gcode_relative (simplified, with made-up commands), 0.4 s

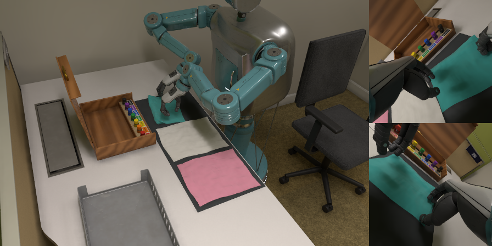R 396 -112 25, 8 -1 -100, 99 -13 8, 47, tips 15 16 124, 21 78 126, 4 77 125. L 445 44 58, -14 -3 -99, -99 7 14, 26, tips 15 -26 124, 21 -67 125, 4 -67 126. Base. Camera 917 1073 955, -35 -67 -65, -90 42 5

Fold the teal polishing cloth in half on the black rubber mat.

T1 G91 G1 X-0.1 Y0.0 Z-2.1 A0.0 B0.0 C0.0 S47.2
